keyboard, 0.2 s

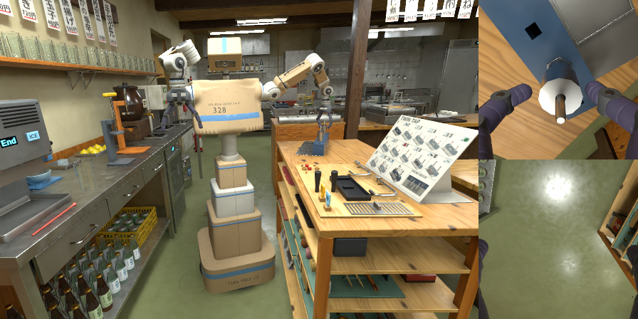R -234 157 966, 0 100 0, 97 0 25, 126, tips 0 -74 146, 0 74 147. L 583 309 1689, 0 100 0, -59 -1 81, 49, tips 0 33 145, 0 -32 146. Base. Camera 1296, -1 30 95, 100 4 0

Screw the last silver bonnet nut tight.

L> w1 q21
